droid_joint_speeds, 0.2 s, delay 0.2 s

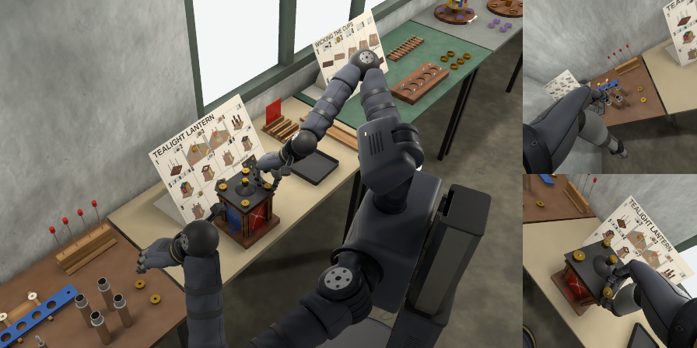R joints 130 44 -125 137 67 -64 93, 433 -139 188, -1 0 -100, 100 7 -1, 16, tips 15 30 124, 23 61 125, 6 62 125, -11 43 56, -22 42 51. L joints 67 63 -18 119 76 -114 37, 443 343 347, 0 0 -100, -100 0 0, 96, tips 15 12 123, 21 -106 124, 4 -106 125, -13 -107 122, -28 -104 102. Torso joints 605. Base. Camera -26 826 1287, 32 -64 -70, -90 -45 0

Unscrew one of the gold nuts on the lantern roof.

[-0.11, 0.34, 0.01, -0.32, 1.08, 0.66, -2.41, 0.99, 0.000, 0.000, 0.000, 0.000, 0.000, 0.000, 0.000, 0.000, 0.000, 0.000, 0.000, 0.000, 0.000, 0.000, 0.000, 0.01, -0.01, -0.01, 0.00, 0.00, -0.01, 0.01, 0.00, 0.000, 0.000, 0.000, 0.000, 0.000, 0.000, 0.000, 0.000, 0.000, 0.000, 0.000, 0.000, 0.000, 0.000, 0.000, -0.001, 0.000, 0.000, 0.00]
